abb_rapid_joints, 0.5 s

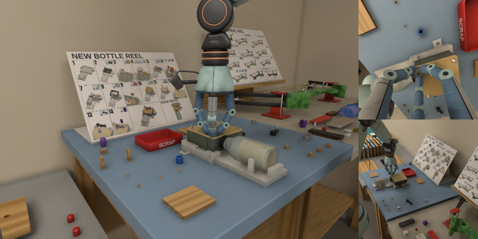R joints -33 18 117 -6 39 87, 344 234 77, 0 0 -100, 65 -76 0, 13, tips 0 -14 147, 14 5 146, -12 10 147. Torso joints 283. Base. Camera -22 610 243, 77 -58 -26, -60 -80 -1
MoveAbsJ [-33.4,18.2,116.7,-6.2,39.2,87.2], vmax, fine, tool0;
g_MoveTo 13.0;
Set_thumb [0.0,-13.6,146.8];
Set_index [13.6,5.3,146.2];
Set_middle [-11.9,9.6,146.6];
Set_torso [282.6];
Set_base [0.0,0.0,0.0];

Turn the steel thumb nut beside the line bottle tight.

MoveAbsJ [-33.3,18.1,116.9,-6.0,38.8,155.4], vmax, fine, tool0;
g_MoveTo 0.0;
Set_thumb [0.0,-9.0,144.7];
Set_index [6.5,6.5,143.2];
Set_middle [-9.5,1.1,143.5];
Set_base [0.0,0.1,0.0];
